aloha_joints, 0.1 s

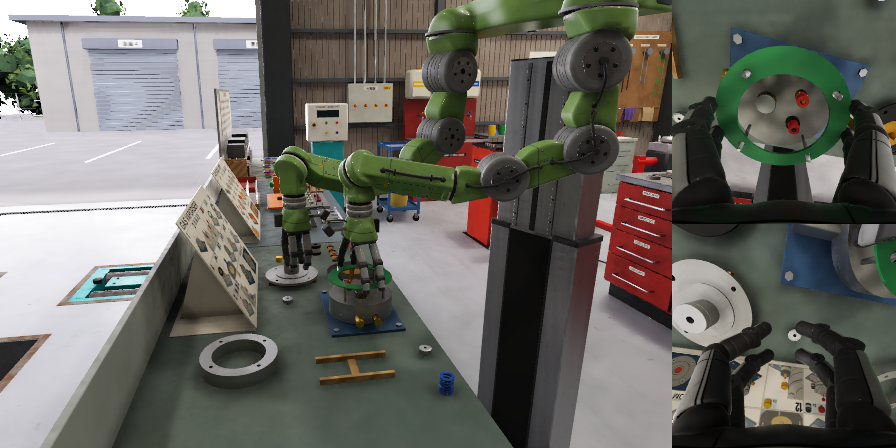R joints 5 6 35 65 130 134 45, 539 -237 101, 0 0 -100, 17 99 0, 26, tips 18 -21 147, 18 21 147, -18 21 146, -18 -21 147. L joints -37 -3 61 41 138 122 -105, 449 -77 103, 0 0 -100, -16 -99 0, 126, tips 19 78 144, 18 -80 144, -18 -80 143, -18 79 144. Torso joints 837. Base. Camera 996 768 519, -48 -83 -28, -87 50 -1
[-0.639, -0.059, 1.057, 0.722, 2.409, 2.130, -1.825, 1.00, 0.019, 0.078, 0.144, 0.018, -0.080, 0.144, -0.018, -0.080, 0.143, -0.018, 0.079, 0.144, 0.084, 0.105, 0.608, 1.141, 2.268, 2.347, 0.782, 0.20, 0.018, -0.021, 0.147, 0.018, 0.021, 0.147, -0.018, 0.021, 0.146, -0.018, -0.021, 0.147, 0.837, 0.000, 0.000, 0.000]

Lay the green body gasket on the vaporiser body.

[-0.642, -0.056, 1.052, 0.722, 2.410, 2.127, -1.820, 1.00, 0.018, 0.076, 0.145, 0.018, -0.075, 0.146, -0.018, -0.075, 0.145, -0.018, 0.073, 0.146, 0.084, 0.104, 0.608, 1.141, 2.268, 2.347, 0.782, 0.20, 0.018, -0.022, 0.147, 0.018, 0.021, 0.147, -0.018, 0.021, 0.147, -0.018, -0.021, 0.147, 0.837, 0.000, 0.000, 0.000]
